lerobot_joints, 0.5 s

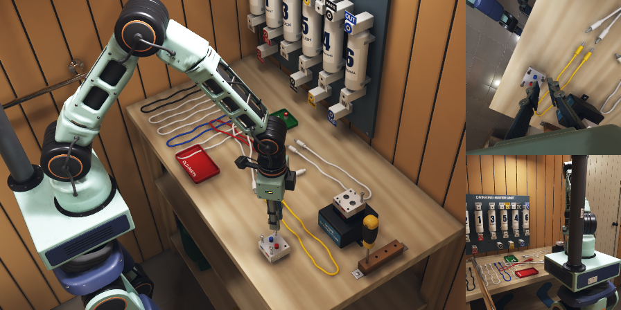R joints 22 33 -12 113 12 35 3, 414 -240 953, 1 0 -100, 70 71 0, 23. Torso joints 444. Base. Camera -32 -977 2037, 31 64 -70, 86 -50 -9
{"j1.pos": 22.5, "j2.pos": 33.5, "j3.pos": -11.8, "j4.pos": 112.6, "j5.pos": 11.6, "j6.pos": 34.6, "j7.pos": 2.8, "grip.pos": 16, "t1.pos": 443.7, "forward.pos": 0.0, "left.pos": 0.0, "turn_left.pos": 0.0}

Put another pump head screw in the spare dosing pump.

{"j1.pos": 22.6, "j2.pos": 34.1, "j3.pos": -11.7, "j4.pos": 112.7, "j5.pos": 11.7, "j6.pos": 34.3, "j7.pos": 2.7, "grip.pos": 16, "t1.pos": 443.6, "forward.pos": 0.0, "left.pos": -0.2, "turn_left.pos": 0.0}
